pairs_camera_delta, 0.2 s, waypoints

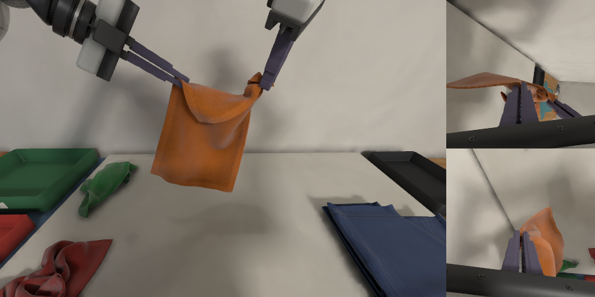R 93 -141 372, -13 48 86, -52 71 -48, 5. L -91 -147 389, 70 27 66, 50 -85 -18, 3. Base. Head 0 32. Camera 1306, 0 -85 -52

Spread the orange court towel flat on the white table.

R: position x=+0 y=+1 z=+0 rotation rx=+0.1 ry=+0.0 rz=+0.1 grip=+1 | L: position x=+0 y=+0 z=+0 rotation rx=+0.2 ry=-0.4 rz=-0.2 grip=+1 | base forward=+0 left=+0 turn_left=+0.0 | head pan=+0.0 tilt=+0.2
